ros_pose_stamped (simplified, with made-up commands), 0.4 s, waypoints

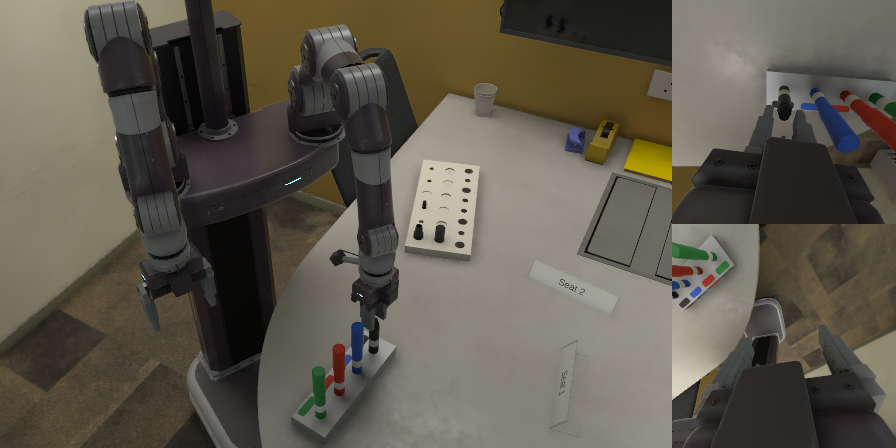R 342 -264 318, 0 0 -100, 0 -100 0, 94. L 415 101 134, 0 -1 -100, 28 -96 2, 30. Base. Camera 1148 -443 1184, -64 40 -65, 54 84 -1
right_pose: {position: {x: 0.3419, y: -0.2636, z: 0.3178}, orientation: {x: 1.000, y: 0.000, z: -0.001, w: 0.000}}
right_gripper: {position: 0.0940}
left_pose: {position: {x: 0.4152, y: 0.1011, z: 0.1343}, orientation: {x: 0.990, y: 0.143, z: 0.001, w: 0.008}}
left_gripper: {position: 0.0301}
base: {forward: 0.0000, left: 0.0000, turn_left: 0.000}

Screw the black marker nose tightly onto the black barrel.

right_pose: {position: {x: 0.3419, y: -0.2634, z: 0.3179}, orientation: {x: 1.000, y: 0.000, z: -0.001, w: 0.001}}
left_pose: {position: {x: 0.4149, y: 0.1012, z: 0.1372}, orientation: {x: 0.990, y: 0.143, z: 0.001, w: 0.007}}
left_gripper: {position: 0.0371}
base: {forward: 0.0000, left: 0.0001, turn_left: 0.000}
